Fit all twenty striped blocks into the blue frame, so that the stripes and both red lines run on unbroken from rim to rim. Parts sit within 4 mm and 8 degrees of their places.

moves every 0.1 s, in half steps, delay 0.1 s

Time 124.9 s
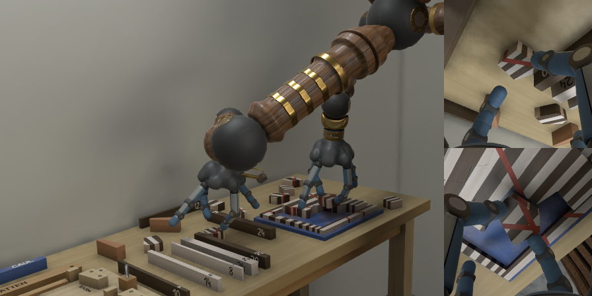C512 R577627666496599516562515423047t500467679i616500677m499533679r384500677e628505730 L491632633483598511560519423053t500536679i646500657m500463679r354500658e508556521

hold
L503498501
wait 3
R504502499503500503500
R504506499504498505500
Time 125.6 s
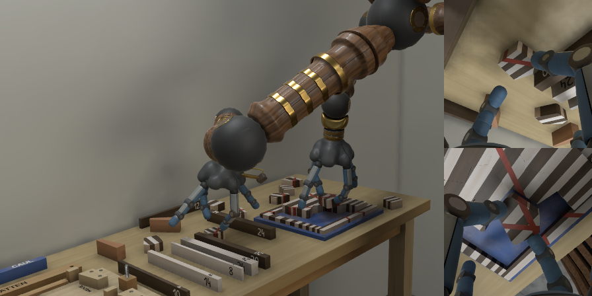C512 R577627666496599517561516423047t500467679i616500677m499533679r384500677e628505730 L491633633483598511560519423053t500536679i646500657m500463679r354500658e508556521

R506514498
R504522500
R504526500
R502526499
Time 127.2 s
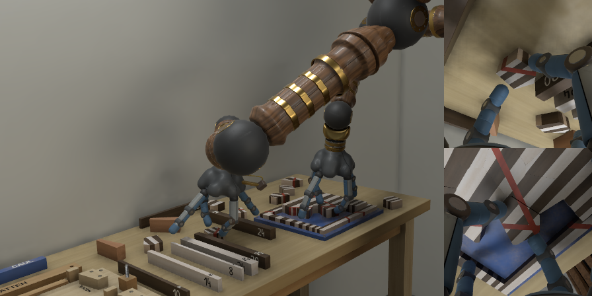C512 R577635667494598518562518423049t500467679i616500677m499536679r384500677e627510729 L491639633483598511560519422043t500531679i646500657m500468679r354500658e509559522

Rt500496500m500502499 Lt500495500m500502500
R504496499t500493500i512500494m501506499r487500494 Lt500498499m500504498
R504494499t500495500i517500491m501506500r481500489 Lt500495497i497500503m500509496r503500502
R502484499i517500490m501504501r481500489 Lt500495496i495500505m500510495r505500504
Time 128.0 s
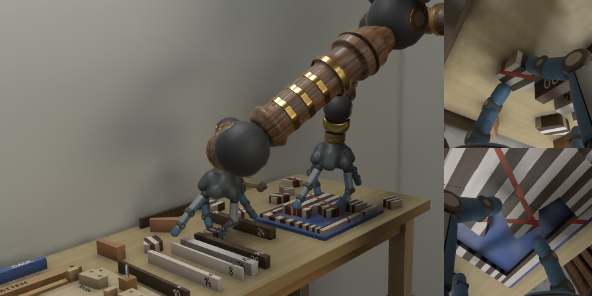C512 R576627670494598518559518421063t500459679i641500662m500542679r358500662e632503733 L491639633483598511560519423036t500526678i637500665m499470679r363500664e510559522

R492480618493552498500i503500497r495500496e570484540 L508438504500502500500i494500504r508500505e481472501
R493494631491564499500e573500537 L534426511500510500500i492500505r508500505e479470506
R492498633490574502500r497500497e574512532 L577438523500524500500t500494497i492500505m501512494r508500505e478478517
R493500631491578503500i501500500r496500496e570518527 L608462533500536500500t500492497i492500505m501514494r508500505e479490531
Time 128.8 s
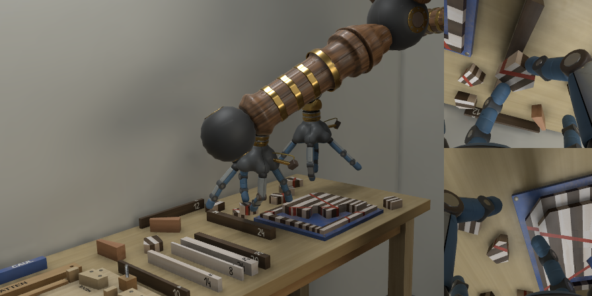C512 R572623726503600504460505409063t500459679i646500657m500541679r358500661e662506746 L523623643489598517523520405036t500526678i621500675m500471679r381500676e501552533

R494506624496556508500r497500497e525528504 L625500537500562500500t500488494i495500502r503500501e477496581
R496516599500540506500r497500497e511528500 L625498539499562498500e479498593
R499534556501522504500e497534497 L625498539499562498500e482500602
R499532522501508502500r497500497 L625498537499558498500e490504610
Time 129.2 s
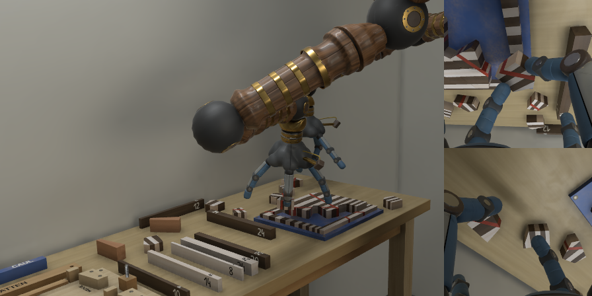C512 R571627750501600500428500431063t500459679i646500658m500541679r360500663e665512746 L551623652497598520477519405036t500526678i616500677m499471679r384500677e496552553

R501514504r497500497 L623498538501554497500e499506618
R501500497r497500497 L621500539501550497500
L618502535500542500500
Rr495500496 L598508530500530500500
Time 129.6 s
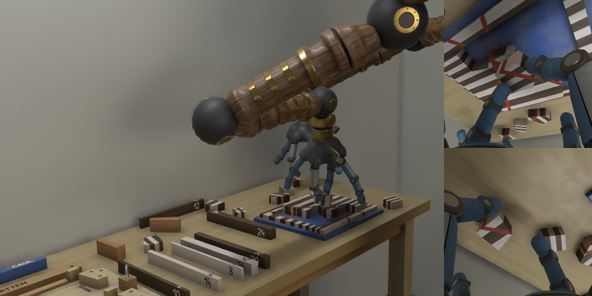C512 R571630752500600500427500432063t500459679i646500658m500541679r363500665e665514746 L578624661506598519441519421036t500526678i616500677m499471679r385500677e498554580

L565520519501518497500t500491496m501521489
L533520509501508497500t500489495m501523488
Rr495500496 Lm501524487
Rr495500496 L501500497t500490495m502521489
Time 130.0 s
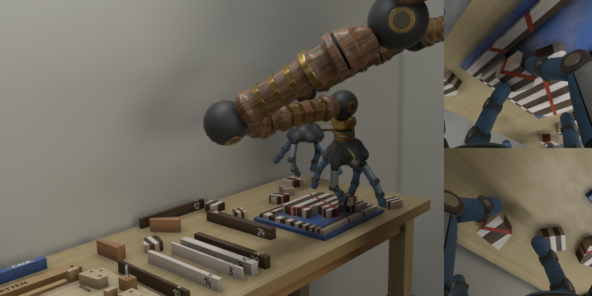C512 R571630752500600500427500432063t500459679i646500658m500541679r358500661e665514746 L590627665508598518432519429036t500526678i616500677m499471679r385500677e502557589

L499498498502500499500t500495498i499500501m502515493r501500501
Lt500496499m502512494
hold
Rr498500498 L501502497503500497500t500495498
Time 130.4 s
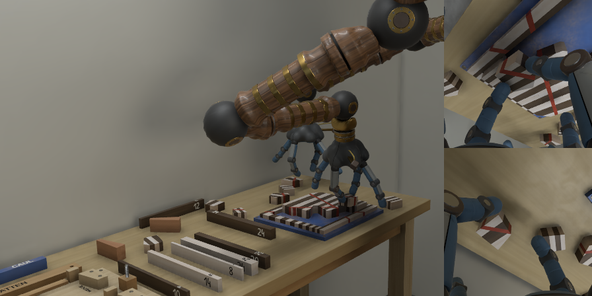C512 R571630751500600500427500432063t500459679i646500658m500541679r356500659e665514746 L590627665509598519432519429037t500527679i615500677m500471679r385500677e502557588

L499506496508502493500t500494497m500511495r499500499
L498512494508502493500
R501498497r497500497 L499518496
L500518500
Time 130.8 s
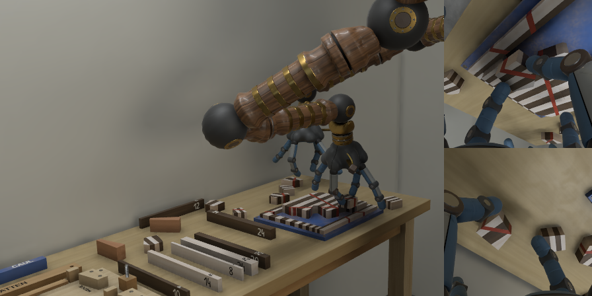C512 R571630751500600500427500432063t500459679i646500658m500541679r356500660e665514746 L590629664513597523432525431037t500528679i615500678m500471679r385500677e501559582

L500512506
L498510507
L499514503
L502516499
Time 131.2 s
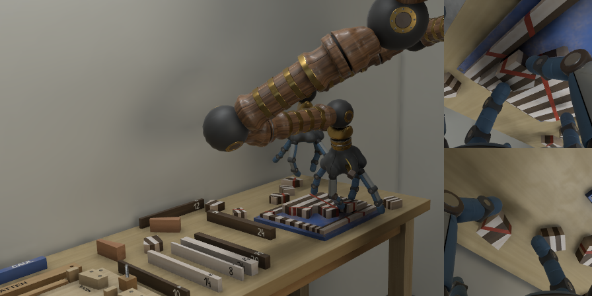C512 R571630752500600500427500432063t500459679i646500658m500541679r356500660e665514746 L589632665513597523432525431037t500528679i615500678m500471679r384500677e502559582

L502512499
L500508500
hold
hold
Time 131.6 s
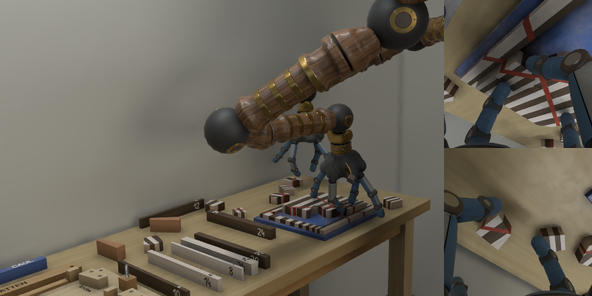C512 R571630751500600500427500432063t500459679i646500658m500541679r356500660e665514746 L589635666513597523432525431037t500528679i615500678m500471679r384500677e502560582

hold
Lt500492496i501500499m500515493
Lt500490496m500517492
Lt500494498m500511495r501500500
hold
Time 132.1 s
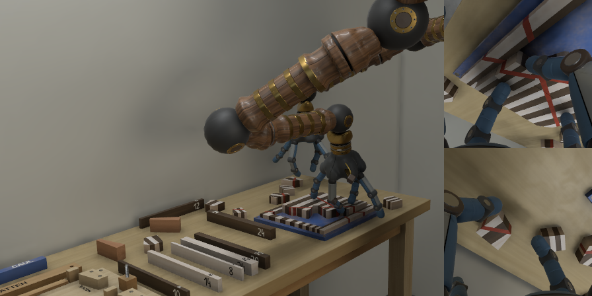C512 R571630752500600500427500432063t500459679i646500658m500541679r356500660e665514746 L589635666513597523432525431036t500527679i615500677m500471679r384500677e502560582

Lt500494497m500513494
Lt500492496m500515493r499500500
Rr494500495 Lt500494497i499500501m500511494r500500501
Rr499500499 Li499500500
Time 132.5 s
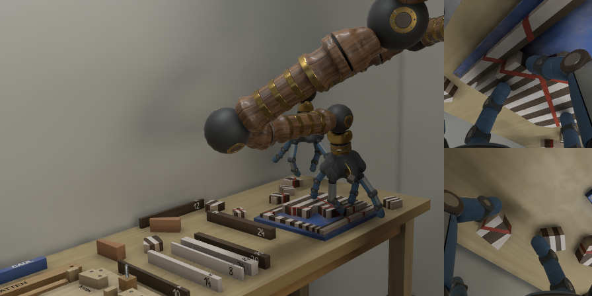C512 R571630752500600500427500432063t500459679i646500658m500541679r356500660e665514746 L589635666513597523432525431037t500527679i616500677m500471679r385500677e502560582

Rr515500512
Rr515500512
Rr515500511
Rr516500510
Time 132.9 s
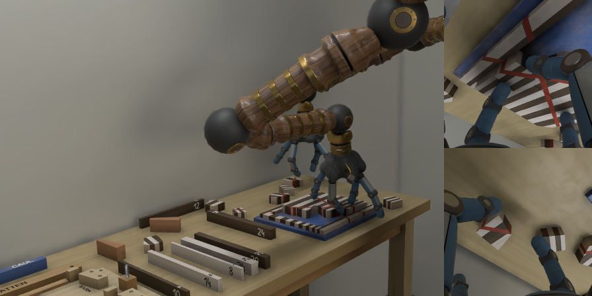C512 R571630752500600500427500432063t500459679i646500658m500541679r364500666e665514746 L589635666513597523432525431037t500528679i614500677m500471679r385500678e502560582

Rr517500509
Rr517500509
Rr517500508
Rr518500507
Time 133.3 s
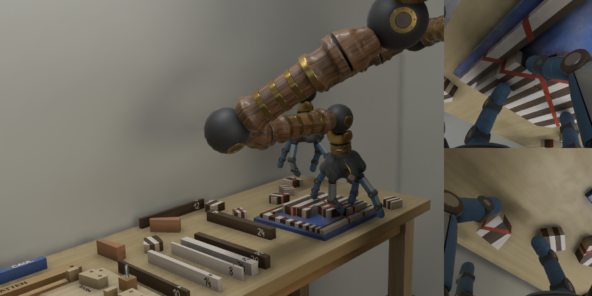C512 R571630752500600500427500432063t500459679i646500658m500541679r383500677e665514746 L589635666513597522432525431037t500528679i614500677m500471679r385500678e502560582

Rr518500506
Rr518500505
Rr518500504
Rr516500503
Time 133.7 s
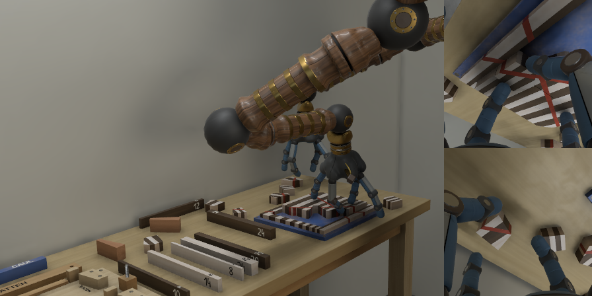C512 R571630752500600500427500432063t500459679i646500658m500541679r406500686e665514746 L589635666513597523432525431037t500528679i614500677m500471679r385500678e502560582

Rr513500502
Rr509500500
Rr507500500
Rr506500499
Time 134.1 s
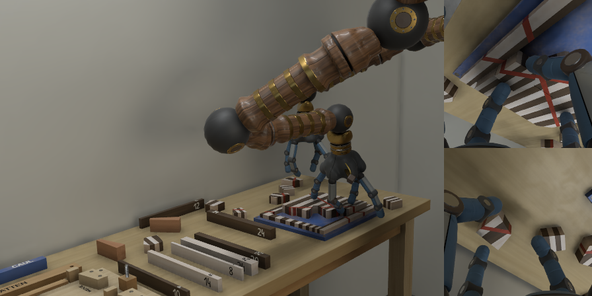C512 R571630752500600500427500432063t500459679i646500658m500541679r421500688e665514746 L589635666513597523432525431037t500528679i614500677m500471679r385500678e502560582

Rr506500499
Rr506500499
Rr506500499
Rr506500499
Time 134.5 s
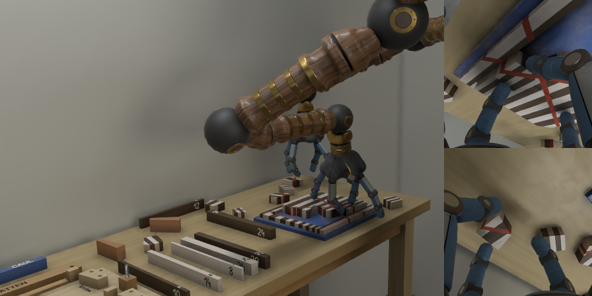C512 R571630752500600500427500432063t500459679i646500658m500541679r429500687e665514746 L589635666513597523432525431037t500528679i614500677m500471679r385500678e502560582

Rr506500499
Rr506500498
Rr505500498
Rr505500498
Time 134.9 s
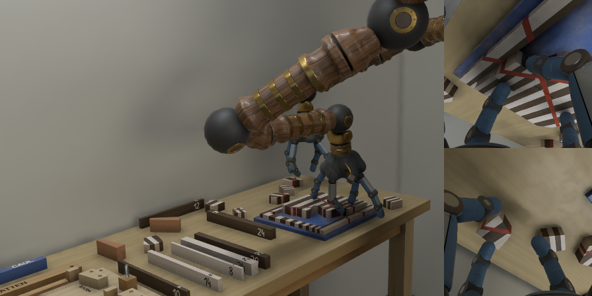C512 R571630752500600500427500432063t500459679i646500658m500541679r437500685e665514746 L589635666513597523432525431037t500528679i614500677m500471679r385500678e502560582

Rr506500498
Rr506500498
Rr506500498
Rr505500497
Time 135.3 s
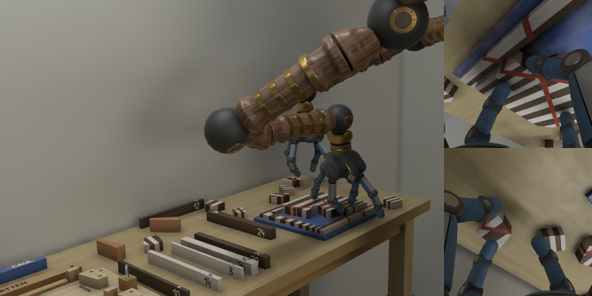C512 R571630752500600500427500432063t500459679i646500658m500541679r444500682e665514746 L589635666513597523432525431037t500528679i614500677m500471679r385500678e502560582

Rr505500497
R500498500r504500498
R482502515
R463508533
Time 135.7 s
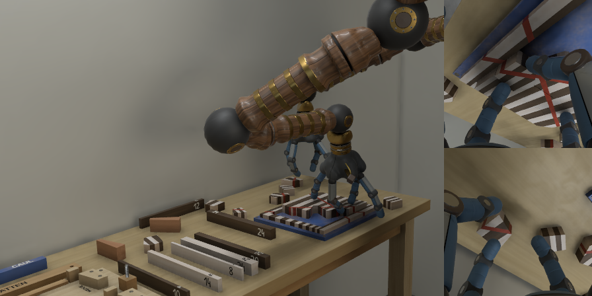C512 R569630753500600500427500432063t500459679i646500658m500541679r450500679e664515746 L589635666513597523432525431037t500528679i614500677m500471679r385500678e502560582

R456518542e446528480
R456526544
R471534530503500501500
R489540510 Lt500493497i501500500m499513494r499500499
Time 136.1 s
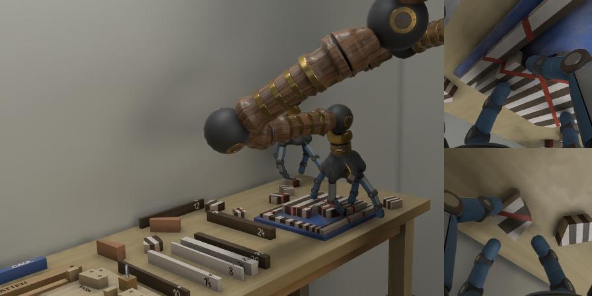C512 R560636762500600499427500432063t500459679i646500658m500541679r450500679e653522741 L589635666513597522432525431037t500528679i614500677m500471679r385500678e502560582

R500528500 Lt500491496m499516493
Lt500490496m499518492
Lt500491496m499516493
Lt500494498m500511495
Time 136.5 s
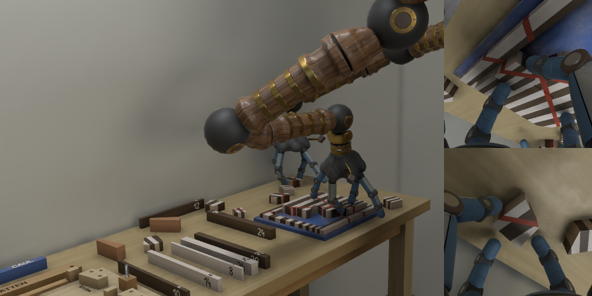C512 R560640762500600500427500432063t500459679i646500658m500541679r450500679e653524741 L589635666513597523432525431036t500527679i616500677m500471679r385500677e502560582

Rt500511500m500492500
hold
Rm500491500 Lt500494497
Rm500493500
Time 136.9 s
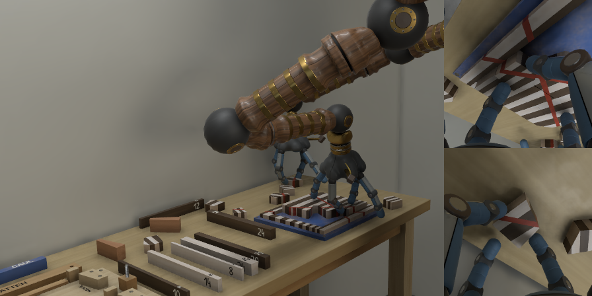C512 R560640762500600500427500432047t500468679i646500658m500535680r450500679e653524741 L589635666513597523432525431037t500528679i616500677m500471679r384500677e502560582

Rt500504499m500490498
Rt500505498m501489497
Rt500507497m501487496
Rt500509497m501486495
Rt500511496m501484493
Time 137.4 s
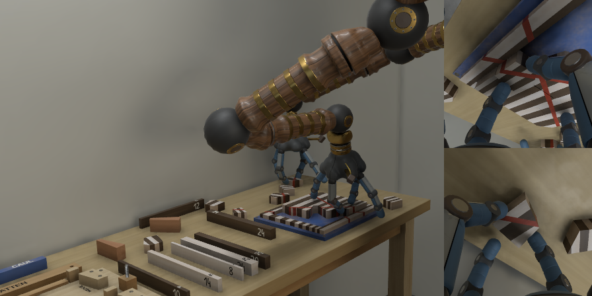C512 R560640762500600500427500432044t500469680i646500658m500532680r450500679e653524741 L589635666513597523432525431037t500528679i616500677m500471679r384500677e502560582

Rt500512495
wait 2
Rt500502499m499496498 Lt500497499m500506497
Rt500503498m499495498 Lt500499500m500501500
Rt500504497m498494497 Lt500501500m500499500
Rt500506497m499491497 Lt500502500m500498500
Rt500508497 Lt500502500m500497500
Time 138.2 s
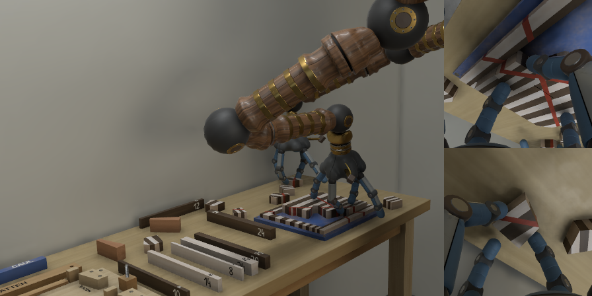C512 R560640762500600500427500432045t500468679i646500658m500533680r450500679e653524741 L589635666513597523432525431038t500528679i616500677m500471679r384500677e502560582

Rt500509497 L502498499t500503500m500496500
L502494499t500507500i511500494m500494500r489500494
L501490497i520500489r483500491
L501476497i520500488r483500490
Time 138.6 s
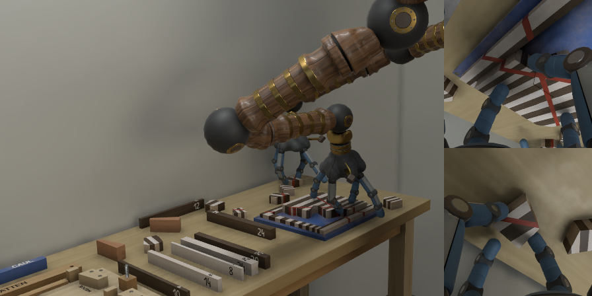C512 R560640762500600500427500432045t500470679i646500658m499534681r450500679e653524741 L589635666513597523432525431048t500534679i620500675m500466679r380500675e502560582

L497460497i518500488r484500490
L471450490500494500500i512500491r487500491
L435452481500488500500i509500493r490500492
L405468473500482500500i505500496r493500494
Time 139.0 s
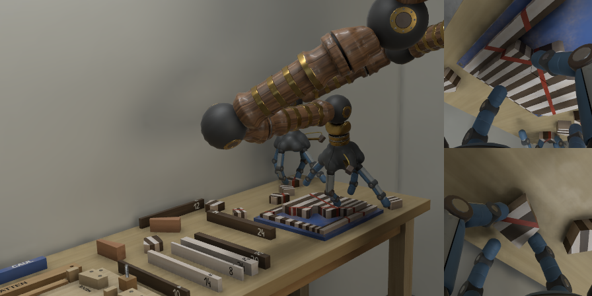C512 R560640762500600500427500432045t500470679i646500658m499534681r450500679e653524741 L584626664512597523434525429053t500537679i642500661m500464679r360500663e498554576

L388486467498476501500
L380496463498472501500e482460394
R502494499 L378498464498468501500r498500499e490464397
R504464499 L379498466498466501500e500472406
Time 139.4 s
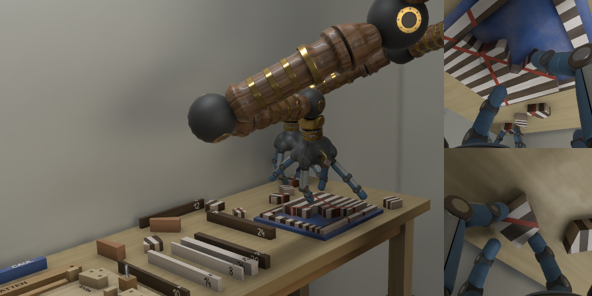C512 R560640762500600500427500432045t500470679i646500658m499534681r450500679e653524741 L559623657507597524449525417053t500537679i646500658m500464679r355500658e494546552

R501434491500498500500 L381496467498464501500e505478415
R493424458500484500500 L381496467499462503500e508482424
R486434422500466500500e493456505 L381496467499460503500e511484436
R481460396500452500500e484470497 L379496468499460503500
